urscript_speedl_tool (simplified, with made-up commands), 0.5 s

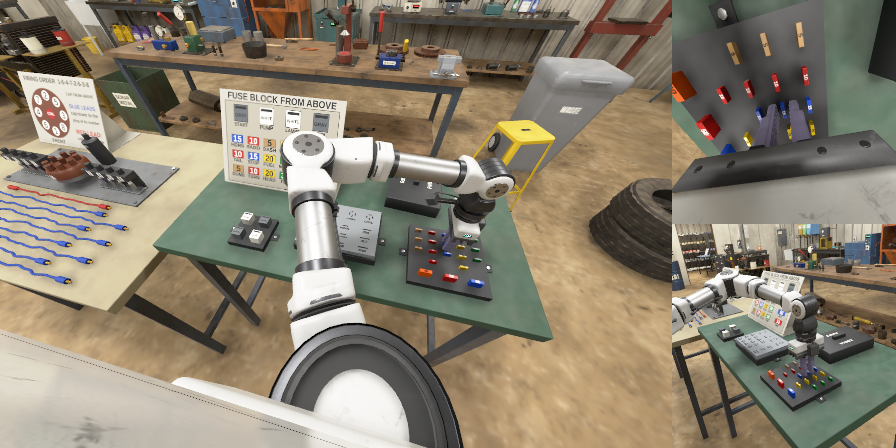R 308 510 355, 0 100 0, 24 0 97, 16. Base. Camera 542, 0 77 64, 100 0 0

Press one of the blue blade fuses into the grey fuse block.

speedl(in_tool([0.001, 0.000, -0.023, 0.00, 0.00, 0.00]), a=5)
rq_move(254)
set_base([0.000, 0.000, 0.000])
